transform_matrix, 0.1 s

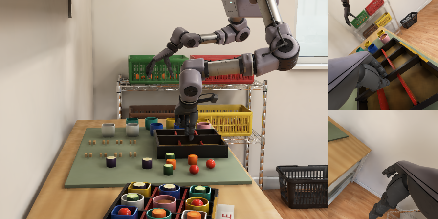R 340 -380 190, 0 0 -100, 100 0 0, 96, tips 15 -12 123, 26 105 124, 5 106 125, -16 106 122, -40 102 103. L 281 367 68, 1 3 -100, 2 100 3, 1, tips 16 -37 125, 21 -53 125, 5 -54 125, -11 -40 66, -27 -38 60. Base. Camera 482 1916 478, -7 -98 -20, -100 7 0
right matrix: 0.000 1.000 0.000 0.340 1.000 0.000 0.000 -0.380 0.000 0.000 -1.000 0.190; gripper: 0.096; thumb: 0.015 -0.012 0.123; index: 0.026 0.105 0.124; middle: 0.005 0.106 0.125; ring: -0.016 0.106 0.122; little: -0.040 0.102 0.103
left matrix: -1.000 0.019 0.010 0.281 0.019 0.999 0.028 0.367 -0.009 0.028 -1.000 0.068; gripper: 0.001; thumb: 0.016 -0.037 0.125; index: 0.021 -0.053 0.125; middle: 0.005 -0.054 0.125; ring: -0.011 -0.040 0.066; little: -0.027 -0.038 0.060
base: 0.000 0.000 0.000

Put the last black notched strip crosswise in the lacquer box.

left matrix: -1.000 0.019 0.010 0.281 0.019 0.999 0.028 0.367 -0.009 0.028 -1.000 0.066; gripper: 0.000; thumb: 0.018 -0.050 0.121; index: 0.020 -0.045 0.121; middle: 0.005 -0.050 0.123
